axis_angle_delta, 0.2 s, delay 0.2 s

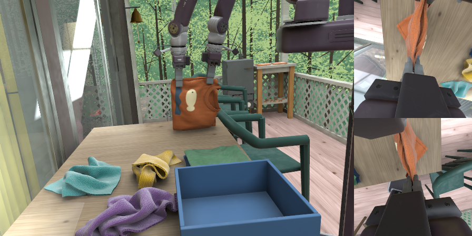R 426 19 218, 21 -2 -98, 51 -85 13, 7. L 536 91 217, 11 -7 -99, -51 85 -12, 8. Base. Camera 0 1107 373, 46 -85 -26, -88 -46 -8

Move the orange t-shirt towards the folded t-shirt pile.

right position: -1.6 2.7 -3.1; rotation: -0.52 -0.45 -0.72 0.4; gripper: 0.5
left position: -1.7 2.7 -3.2; rotation: 0.44 0.90 0.00 2.1; gripper: 0.5
base: 0.0 0.0 0.0
